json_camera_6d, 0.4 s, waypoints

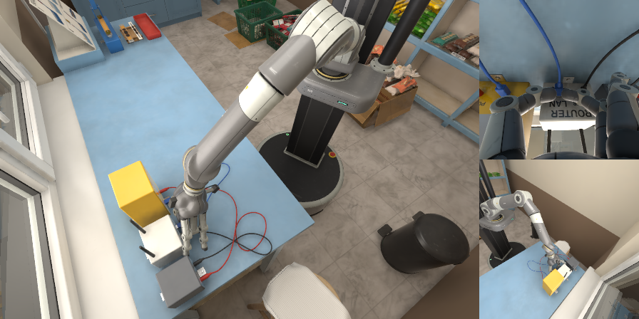R -190 212 777, -33 73 60, 55 66 -51, 7, tips 0 -17 158, 30 103 174, 0 14 160, -30 96 175. Camera 1561, 0 -55 -84
{"arm": {"position": [-0.190, 0.212, 0.777], "rotation": [0.769, -0.165, 0.618, 0.551, 0.662, -0.508], "gripper": 0.007, "thumb": [0.000, -0.017, 0.158], "index": [0.030, 0.103, 0.174], "middle": [0.000, 0.014, 0.160], "ring": [-0.030, 0.096, 0.175]}}

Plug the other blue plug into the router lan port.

{"arm": {"position": [-0.189, 0.212, 0.777], "rotation": [0.770, -0.166, 0.616, 0.550, 0.661, -0.510], "gripper": 0.010, "thumb": [0.000, -0.019, 0.158], "index": [0.030, 0.102, 0.173], "middle": [0.000, 0.015, 0.160], "ring": [-0.030, 0.097, 0.175]}}
